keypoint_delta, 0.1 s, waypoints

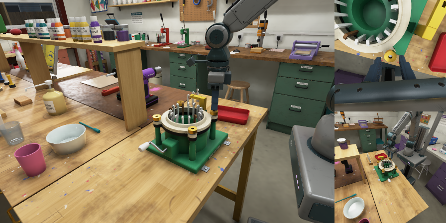R 153 287 622, 0 100 0, 27 0 96, 36. Camera 1312, -2 44 90, 100 4 0

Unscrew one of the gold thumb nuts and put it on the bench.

R499506501501500499500500499
